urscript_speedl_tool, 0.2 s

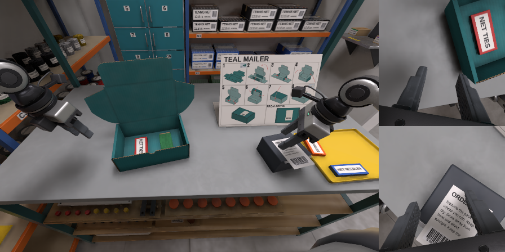R 305 372 318, -30 94 17, 50 0 87, 61. L -323 338 311, 16 97 18, 95 -10 -30, 40. Base. Head -15 45. Camera 499, 0 71 71, 100 0 0

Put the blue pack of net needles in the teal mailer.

speedl(in_tool([-0.255, 0.095, -0.091, 0.18, -0.02, -0.56]), a=5) # right
rq_move(114) # right
speedl(in_tool([0.000, 0.000, 0.000, 0.00, 0.00, 0.00]), a=5) # left
rq_move(162) # left
set_base([0.000, 0.000, 0.00])
set_head([0.00, 0.00])
